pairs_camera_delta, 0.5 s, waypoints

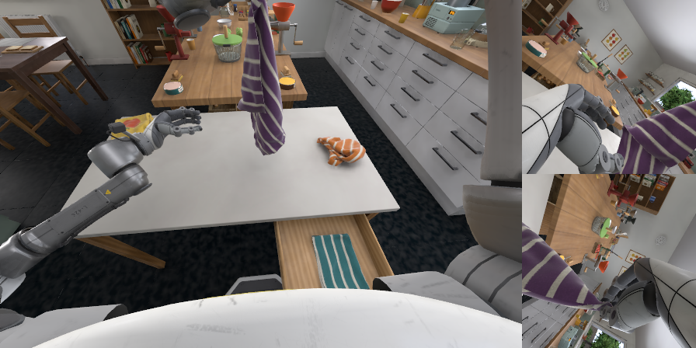R -7 -386 368, 84 -18 51, -49 -64 59, 0, tips 19 50 132, 25 63 136, 7 61 134, -11 57 131. L -201 -163 539, 95 -14 26, 27 77 -57, 47, tips 14 -20 134, 25 -83 136, 6 -84 135, -11 -84 132. Base. Camera 1414, 0 -60 -80

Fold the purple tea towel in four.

R: position x=-3 y=-3 z=+2 rotation rx=-0.1 ry=+4.7 rz=+6.7 thumb thumb_x=+1 thumb_y=+12 thumb_z=-5 index index_x=-2 index_y=-13 index_z=-5 middle middle_x=+0 middle_y=-1 middle_z=-1 ring ring_x=+0 ring_y=+0 ring_z=+0 | L: position x=+18 y=+18 z=-22 rotation rx=+1.2 ry=-7.9 rz=-14.0 grip=+2 thumb thumb_x=+0 thumb_y=+2 thumb_z=+0 index index_x=+0 index_y=-1 index_z=+0 middle middle_x=+0 middle_y=+0 middle_z=+0 ring ring_x=+0 ring_y=+0 ring_z=+0 | base forward=+0 left=+0 turn_left=+0.0
